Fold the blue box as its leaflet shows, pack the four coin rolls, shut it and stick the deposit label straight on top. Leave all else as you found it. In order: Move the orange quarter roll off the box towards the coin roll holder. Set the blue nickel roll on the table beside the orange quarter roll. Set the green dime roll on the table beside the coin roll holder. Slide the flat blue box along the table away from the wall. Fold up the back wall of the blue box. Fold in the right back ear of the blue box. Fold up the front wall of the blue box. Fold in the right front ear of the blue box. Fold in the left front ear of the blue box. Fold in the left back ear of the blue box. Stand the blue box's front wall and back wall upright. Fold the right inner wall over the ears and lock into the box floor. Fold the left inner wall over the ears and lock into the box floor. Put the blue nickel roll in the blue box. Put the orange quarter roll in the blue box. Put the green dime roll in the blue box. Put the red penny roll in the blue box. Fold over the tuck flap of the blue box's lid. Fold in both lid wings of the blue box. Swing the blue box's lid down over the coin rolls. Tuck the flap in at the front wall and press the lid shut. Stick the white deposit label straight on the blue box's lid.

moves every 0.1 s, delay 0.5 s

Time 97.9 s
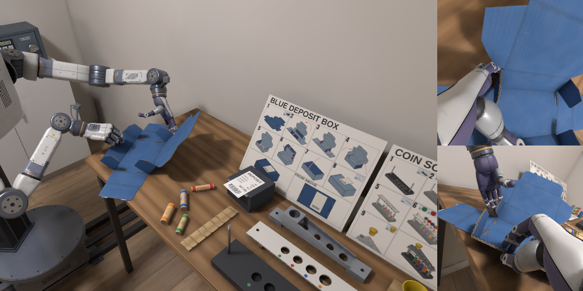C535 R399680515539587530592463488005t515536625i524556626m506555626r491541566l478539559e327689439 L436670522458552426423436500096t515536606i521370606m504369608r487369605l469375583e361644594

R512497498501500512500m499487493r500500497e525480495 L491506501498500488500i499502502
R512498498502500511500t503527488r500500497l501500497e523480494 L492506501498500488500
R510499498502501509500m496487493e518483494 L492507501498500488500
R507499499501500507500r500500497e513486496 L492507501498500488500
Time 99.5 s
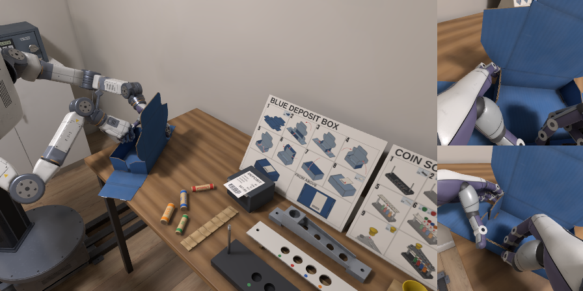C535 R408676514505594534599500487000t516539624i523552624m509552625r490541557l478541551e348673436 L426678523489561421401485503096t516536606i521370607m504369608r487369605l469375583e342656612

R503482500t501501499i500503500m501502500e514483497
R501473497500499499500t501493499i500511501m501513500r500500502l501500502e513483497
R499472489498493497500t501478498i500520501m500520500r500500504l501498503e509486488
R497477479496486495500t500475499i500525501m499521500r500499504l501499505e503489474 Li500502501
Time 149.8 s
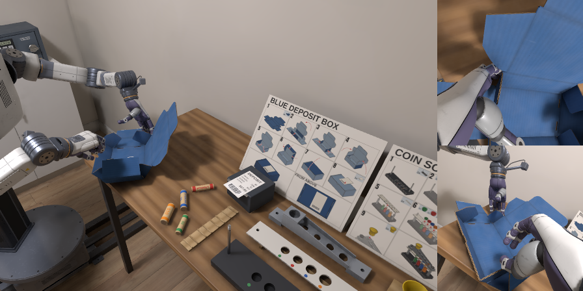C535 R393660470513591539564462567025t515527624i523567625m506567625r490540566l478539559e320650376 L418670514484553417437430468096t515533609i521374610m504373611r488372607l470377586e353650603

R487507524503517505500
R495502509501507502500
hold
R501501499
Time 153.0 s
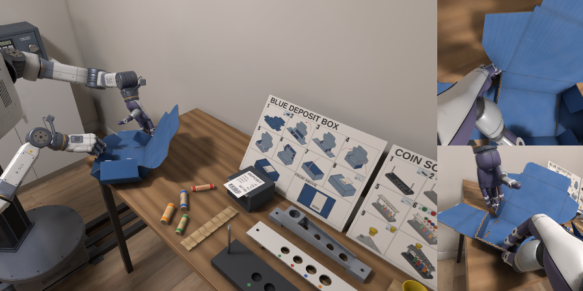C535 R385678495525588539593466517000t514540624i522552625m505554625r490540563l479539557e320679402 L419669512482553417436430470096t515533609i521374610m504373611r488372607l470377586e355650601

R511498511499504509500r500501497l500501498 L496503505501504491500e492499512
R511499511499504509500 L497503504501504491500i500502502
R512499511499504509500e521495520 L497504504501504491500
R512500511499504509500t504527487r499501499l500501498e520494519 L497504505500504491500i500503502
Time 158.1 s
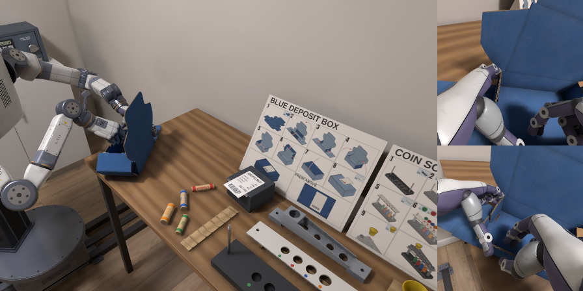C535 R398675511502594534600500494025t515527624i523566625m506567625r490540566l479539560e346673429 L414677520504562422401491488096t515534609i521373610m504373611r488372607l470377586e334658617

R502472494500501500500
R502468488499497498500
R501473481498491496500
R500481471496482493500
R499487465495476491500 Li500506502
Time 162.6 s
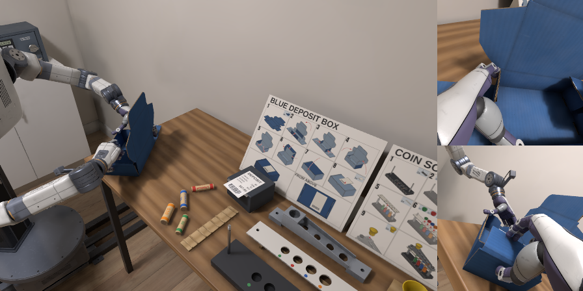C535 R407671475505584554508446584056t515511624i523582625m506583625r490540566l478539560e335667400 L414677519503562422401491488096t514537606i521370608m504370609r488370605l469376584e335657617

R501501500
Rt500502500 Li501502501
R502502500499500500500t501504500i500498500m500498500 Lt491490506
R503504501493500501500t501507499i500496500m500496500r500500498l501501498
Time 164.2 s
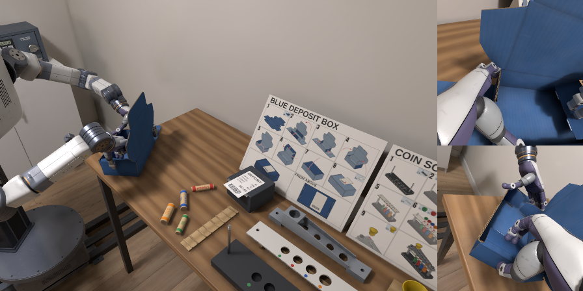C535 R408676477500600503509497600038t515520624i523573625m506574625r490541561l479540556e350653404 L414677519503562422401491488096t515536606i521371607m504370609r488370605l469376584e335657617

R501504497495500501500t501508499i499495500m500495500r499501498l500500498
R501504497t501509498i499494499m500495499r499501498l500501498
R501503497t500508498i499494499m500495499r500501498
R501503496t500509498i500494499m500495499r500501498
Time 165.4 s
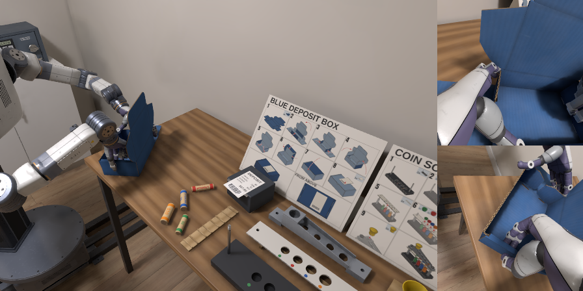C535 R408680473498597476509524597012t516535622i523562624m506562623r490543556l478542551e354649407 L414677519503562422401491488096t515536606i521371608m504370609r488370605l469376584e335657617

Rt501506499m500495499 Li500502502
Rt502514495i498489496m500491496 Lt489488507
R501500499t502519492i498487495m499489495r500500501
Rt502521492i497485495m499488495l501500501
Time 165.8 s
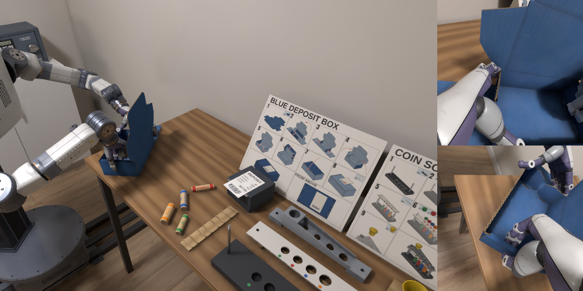C535 R408680473498597476509524597010t515536622i523560624m506561624r490543556l478542551e354649407 L414677519503562422401491488096t515536607i521371607m504370609r488370605l469376584e335657617

Rt502521492m499488495
R502499500t502522490i497485494
R502499500t503524489i498483493m500486493 Li500503501
Rt503525489i498482493m500485493r500500499l500500499
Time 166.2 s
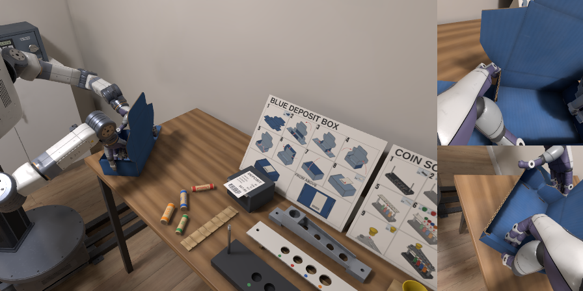C535 R408680473498597476509524597006t516538622i523558624m506559624r490543556l478542551e354649407 L414677519503562422401491488096t515536607i521371608m504370609r488370605l469376584e335657617

Rt504526488
hold
R501500499
Li499502501
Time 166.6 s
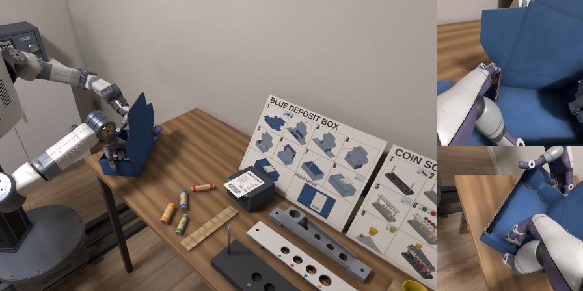C535 R408679473498597476509524597005t515538623i523558625m506558624r490543557l478542552e354649407 L414677519504562422401491488096t515536607i521371608m504370609r488370605l469376584e335658617

R501500499501500501500t502524489i496485493m498487493
R501502498507499500500t501519493i496487495m499490495 Lt488488507
R501504497514500499500t501515495i497489496m499492496
R501506496516500498500t501512496i498491497m500493497
R501509497513500499500t501510496m499494497
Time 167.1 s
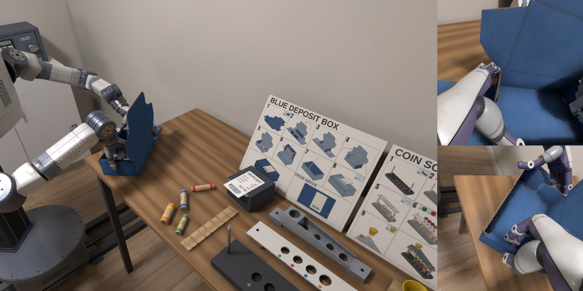C535 R408679473498597477509524597004t516538623i525557625m507557625r490543556l478542551e354649407 L414677519503562422401491488096t515536607i522371608m504370609r488370605l469376584e335658617

R501511498508500500500t501509497m500495497
R501514498504500501500t501507498i499492497m500495498 Li500502502
R500516498i499494497m500497499 Li501502502
R500518498500500501500
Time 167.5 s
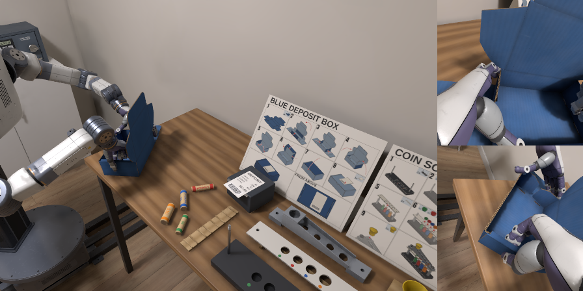C535 R408680473500600494509506599004t515538623i523557625m506557625r490543556l478542551e349653403 L414677519503562422401491488096t515535607i520371607m504370609r488370605l469376584e335657617

R500518498t501510497i499497499 Lt487490505i502503502
Lt487491505
Rt501510497
Lt487492504i503503502
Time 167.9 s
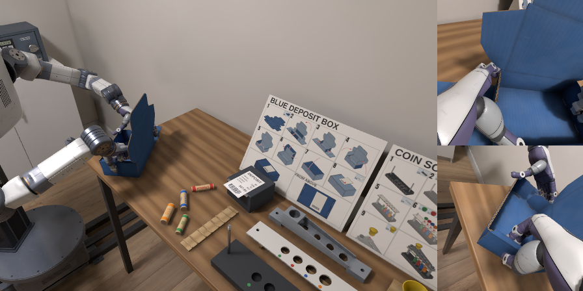C535 R408681473501600501509499600005t515536624i523555624m506556624r490544555l478542551e347655402 L414677519503562422401490488096t516534608i520370607m504370609r488370605l469376584e335657616

hold
Rt500505499i500499500m500499500r500500501
Rt499500500i500499500m500499500 Lt486493503
Rt500498500i500502500m500502500
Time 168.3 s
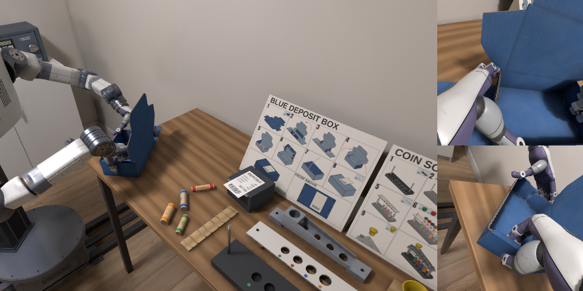C535 R408681473502600501509499600005t516535624i523555624m506555624r490544555l478542551e347655402 L414677519503562422401490488096t516534608i520370607m504370609r488370605l469376584e335658616

Rt500497500i500504500m500504500r500500501
Rr500500501 L502509498t486493503i503503502
hold
Rm500501500 Lt486494503
hold
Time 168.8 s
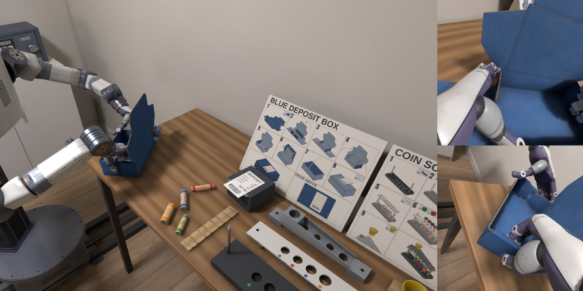C535 R408682473502600500509499600008t515533624i523556625m506556624r490544554l478542551e347656402 L414677519504562422401490488096t516534608i521371607m504370609r488370605l469376584e335658616

Lt486494503
Rr500500502 Lt486494502
hold
Ri500499499r500500503
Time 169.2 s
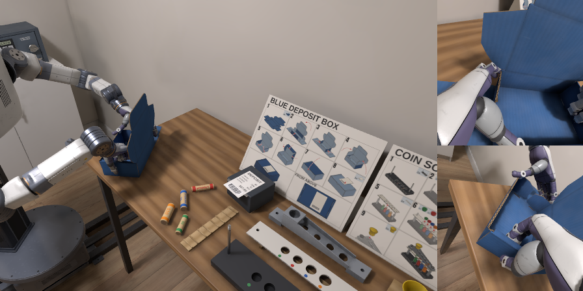C535 R408682474502600501509499600014t516531624i523560625m506560624r490543554l478542551e347656402 L414677519504562422401490488096t516535608i521371608m504370609r488370605l469376584e335658616

hold
Rr499501503
Rr499501504
Ri499499500
R499511495 Lt486494502
R500506495 Lt492495504i501501501m500501501r500504504l501503504
R500501495 L502509498t498492506i500504503m500503501r500506505l502505505
R501497496t499505500i501502500m500502501r500497512l501497509 Lt499484510i500509505m500505502
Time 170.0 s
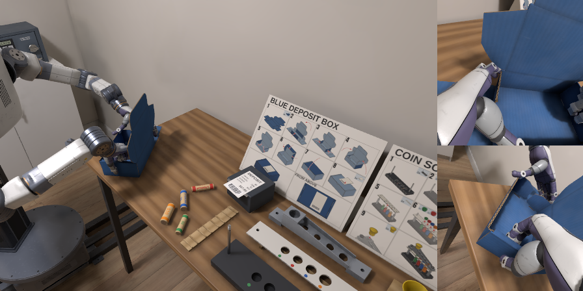C535 R408682474502600501509499600014t516531624i523560624m506560624r490543554l478542551e347656402 L415677519504562422401490487096t515535607i521371608m504370609r488370605l469376584e335658616

Ri501502501r500496510 L502508499t499477513i499513507m500507503l501502502
R501499499 L503508500t497479512i499511506m500504502
Rt500504500i500501500 L503508500t495481510i499510505m500503502r500501501l500500501
R501502500t501511496i499493497m500493497r501500500l500501499 Lt494486507r500502502l501502502
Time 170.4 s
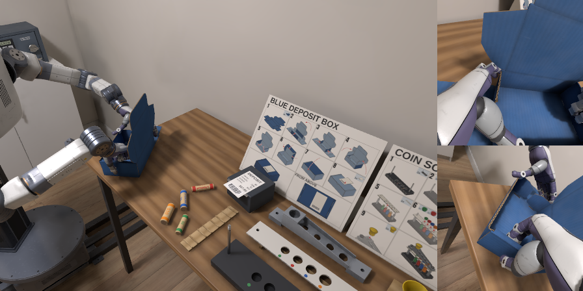C535 R408681473501600500509500600015t516531624i523561625m506561624r490544556l478542551e347655401 L415677519504562422401490487096t516536607i521371608m504371609r488372607l470377586e335658616

Rt503523490i498487495m499487494r500500497l501501498 Lt493490506i500506504
R501502500t505532483i497482493m499482491l501500497 L502509500t493495503i500504503m500499500
Ri498487495m499487494r500500497l501501497 Lt492500499i500502501m500497499r500501501
Rt504530485r500500497 Lt492501499i500501501
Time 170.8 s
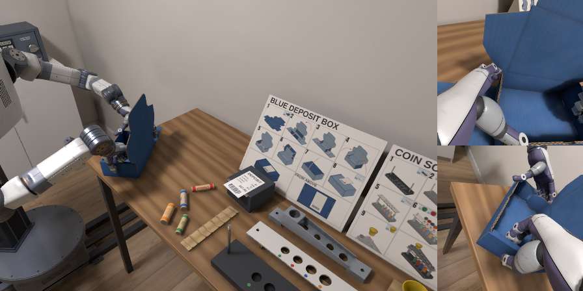C535 R408680472500600500509500600014t515535624i524564626m506564626r490540565l479538559e347655401 L415677519504562422401491488096t523528613i521375611m504377612r488376610l471380589e335658616

Rl501500498
Rr500500497l500500498 Lt493499501m500499500r500501500l500500501
Rl500500498 Lt493499501
R501502501t503524489i499493498m500493497r500501497l500500498 Lt493500500m500499500
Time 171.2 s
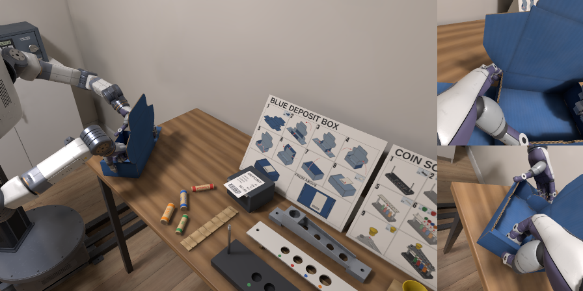C535 R408680472500600500509500600004t515539623i522557623m506557623r490541563l479539557e347655401 L415677519504562422401492488096t523527614i521375611m504378613r488378612l472382591e335658616

R501506501t502519492i500495499m500495498l500501498 Li500500499
R501509501t502516494i500496499m500496499r500501498l500501498
R501512501t501514495i500497500m500498500e498502498
R501515501t501512496i499498500r500501499l500501499 Lt493498500i500500501
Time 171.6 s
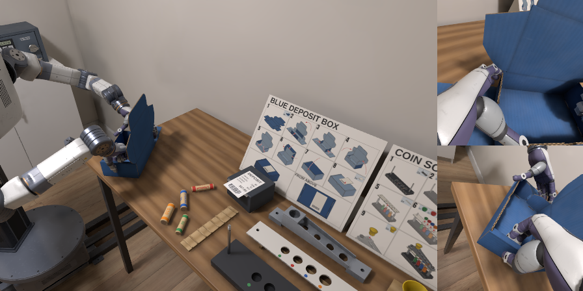C535 R408680472500600500509500600003t515539623i523557623m505557623r490541560l479540554e347655401 L416678519504562422401492488096t523531612i521375611m504375612r488379612l471382591e335658616

R501517501t501511496l500501499
R501518501t501510497r499501500 Lt493498501
Ri500499499
Rm500499499
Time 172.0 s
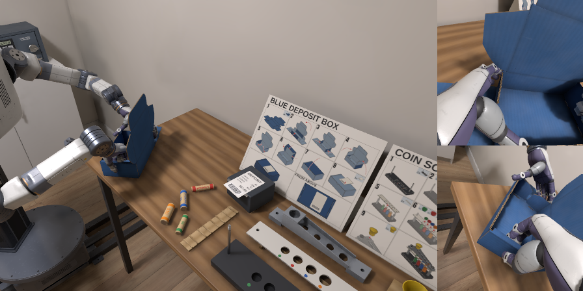C535 R408680472500600501509499600004t515539623i523558624m506558623r490542557l478541552e347655401 L415678519505562422401492488096t522533610i521374610m504374612r488379612l472384593e335658616

Rt501511496r500500501
Lt493498501
R500515500t501510497
hold
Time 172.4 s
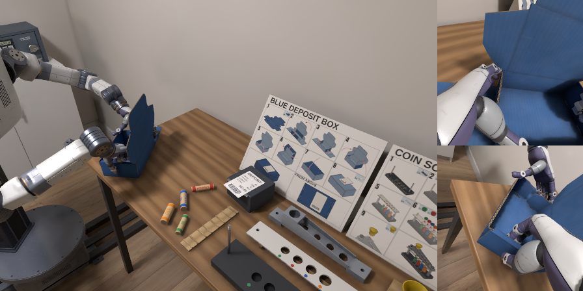C535 R408681472502600500509499600006t515537624i523558624m506557624r490544555l478542551e347655401 L415678519505562422401492488096t522535609i521373610m504374612r488379612l472384593e335658616

Lt493496502i500503501
L504507500t493493504i500504502m500501500
Rt501507498r500500501 L505508501t494490506i500506503m500502501
Rt500502500 L505508501
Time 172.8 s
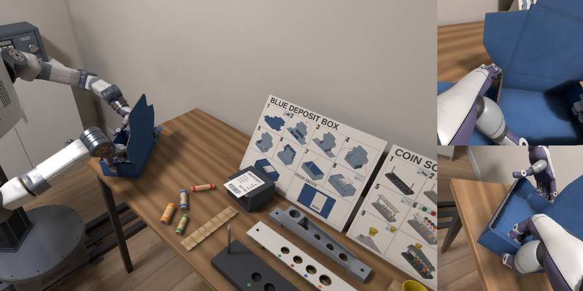C535 R408682472502600500509500600006t515536624i523557624m506557623r490544554l478542551e347655401 L415678519505562422401492488096t522534610i521373610m504374612r488379612l472384593e335658616

Rt500498500i500502500m500502500r500500501 Lt493491505r500500501
R500516499t500499500r500500501 Lt492496502i500502501
Ri500499500m500501500r500500501 Lm500499500
Ri500498500
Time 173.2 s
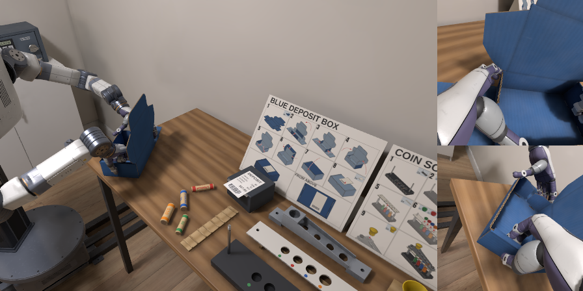C535 R408682472502600500509500600007t515536624i523557624m506557623r490543554l478542551e347655401 L415678519505562422401492488096t522533610i521374610m504375612r488379612l472384593e335658616

Ri500498500
Rt500502499
Rt500503499
hold
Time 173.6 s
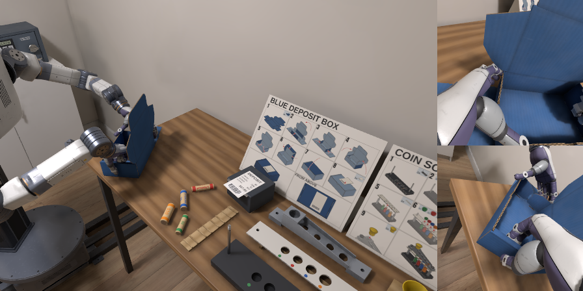C535 R408682473502600500509499600011t515533624i523559624m506559623r490543553l478542551e347655401 L416678519505562422401492488096t523531612i521376611m504376613r488379613l472384593e335658616

R500516497t500504499
R500518497r499501503
R500519497
Rt500505499
hold
Rr500501504
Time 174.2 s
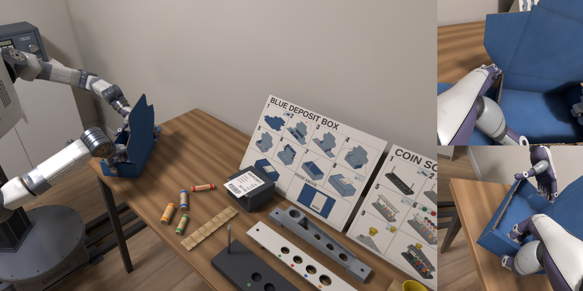C535 R408682473502600500509500600010t515532624i523557624m506558623r490543553l478542551e347655401 L416678519505562422401492488096t523531612i521376611m504375613r488379613l472384593e335658616

Rt500505499
R500516497t500496499i500509501m500508501r500500505l500499501 L504507502t492497502
R500512496t500480500i500521502m500521502r500500509 L506502507
R500507496t500473499i500522502m500524502r500499514l501498505 L507496514
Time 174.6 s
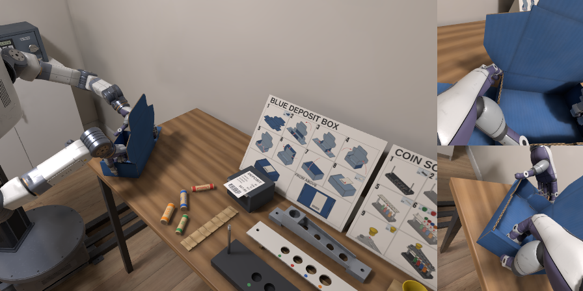C535 R408682473503600500509499600010t515533624i523557624m506558623r489543553l478542551e346655401 L416678519505562422401492488096t523531612i521376611m504375613r488379613l472384593e335658616

R500503496t500479500i501519501r500500514l501499503 L508490524t493496502
R501501497499501503500t500491500m500509500r500500512l501499506 L508487532t496501499i500498500r500496496l499496496
R501501499498501503500r499502511 L506486540t498502498e486474524
R501502501497500502500r499502510l501499504 L503485544l499496496
R501503503497500502500r500501510l500500502 L499485547t500501499
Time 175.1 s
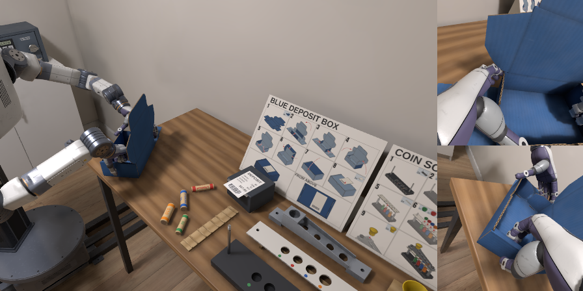C535 R408682472502600500509500600042t515518624i523574626m506575625r490543557l478541552e346655401 L416677522505563422401492488096t519530613i521377612m504375613r488379613l472384593e335657617

R501505505496500502500r500501509l501500501 L497487543
R501506505496500502500 L498493525
R501506505496500502500r500501506
R501504504496500501500r500499500 L501501499
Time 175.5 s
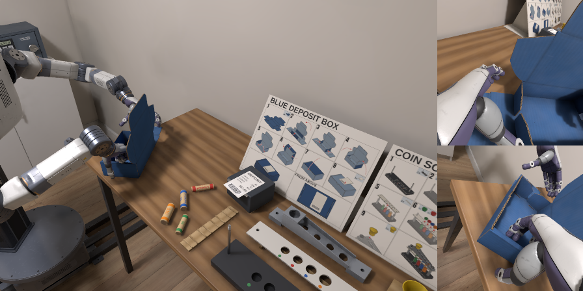C535 R408680472501600498510502600060t515509624i524584626m506584625r489542568l478539558e347654401 L418671537506563422401493487096t515531611i521375612m504375613r488375610l471380590e330648626

R501501504496500500500r500498494
R500501504496500500500r500498493
R500502504497500501500
R500505503498500501500r500500496
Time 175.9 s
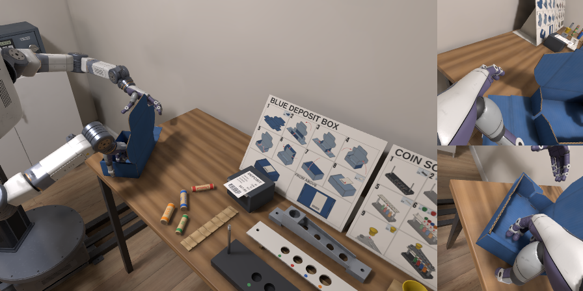C535 R409681473499600493510507599060t515509624i524584626m506584625r490543576l479539559e349653403 L417667548506562422401493487096t515531611i521375612m504375613r488375609l471379588e324642632

R500508502498500500500r500500498
R500511501r500500498 L500501500
R500511500r500500498
R500508499
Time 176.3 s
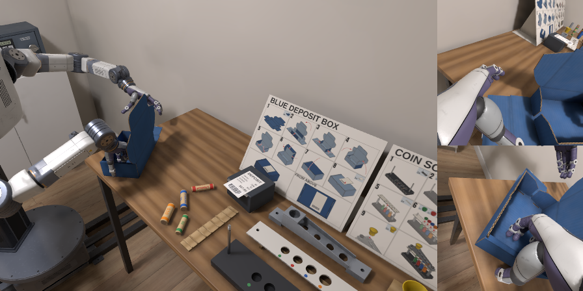C535 R409682475499599488510512599060t515509624i524584626m506584625r490541570l479539559e351652405 L417667548506562422401493487096t515531611i521375612m504375613r488375609l471379588e324642632

Rr500499498
R500506499i500502500
hold
hold
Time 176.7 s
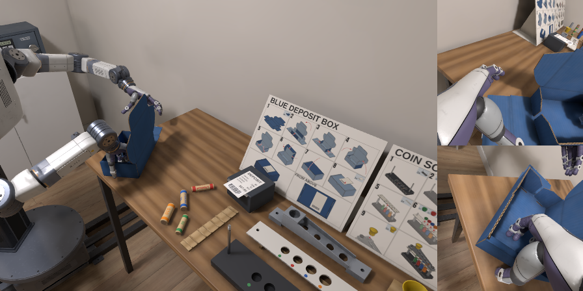C535 R409685475499599487510513599060t515509624i524583626m506584625r490541568l479539559e351653406 L417667548506563422401493488096t515531611i521375612m504375613r488375609l471379588e324642632

hold
Ri500503500m501500501 Li500501500
Lt500498503i500504503m500501502r500503502
Lt501492507i501510508m501506506r499530508l501512510
Ri500504500 Lt501486509i502512509m502510508r500571492l504546517
Lt501484509i502513509m502513509r502578465l507575497
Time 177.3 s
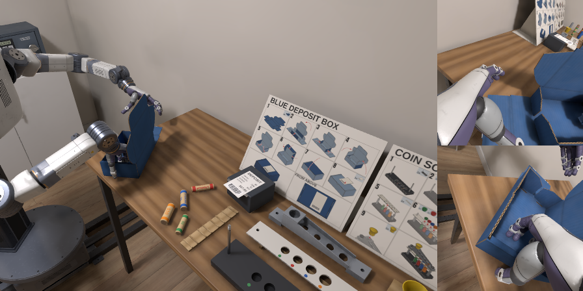C535 R409685475499599488510512599060t515509624i524583625m506584625r490540566l479539559e351653406 L417667548506562422401493488096t515531611i521376612m504375613r488375609l471379588e324642632

Lt503488506r503553454l507568463
Rm501501501 Li501507504m501509505r502519463l505538457
Ri499505500 Lt499497501r501503484l502509473
hold
L500502502500502497500t497492501i500508501m500510500r500500497l501499496
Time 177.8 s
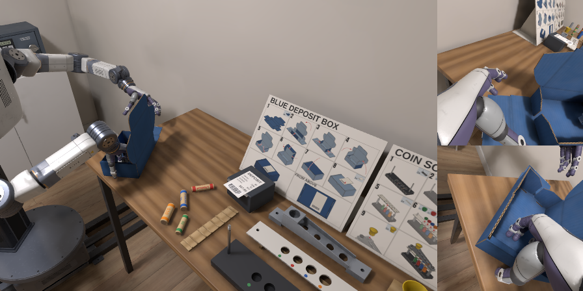C535 R409685475499599488510512599060t515509624i524583625m506584625r490540566l479539559e351653406 L417667548506562422401493488096t516517621i523389622m506386622r489452593l475440600e324642632

L498504507502510489500t499484501i500512501m500513500
Rm500501501 L497507512504516482500r500500499
L498507514505517479500t500488500m500512500l500500499
L498507513505517478500i500506499m500512500e487519498
